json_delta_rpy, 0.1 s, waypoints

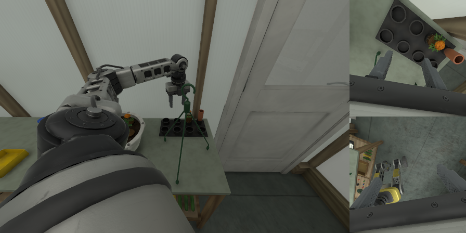R 348 -316 1317, 0 0 -100, 0 -100 0, 110. L 409 503 992, 2 7 -100, 97 -25 1, 59. Base. Head 55 38. Camera 90 71 1325, 45 64 -62, 82 -57 0

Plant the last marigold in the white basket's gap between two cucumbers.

{"right": {"position": {"x": -0.2, "y": -0.5, "z": -0.4}}, "left": {"position": {"x": 77.7, "y": 1.6, "z": -23.2}, "rotation": {"roll": 4.6, "pitch": -1.1, "yaw": -11.3}, "grip": 0.53}, "base": {"forward": 0.2, "left": 0.1, "turn_left": 0.0}, "head": {"pan": -0.7, "tilt": -0.4}}
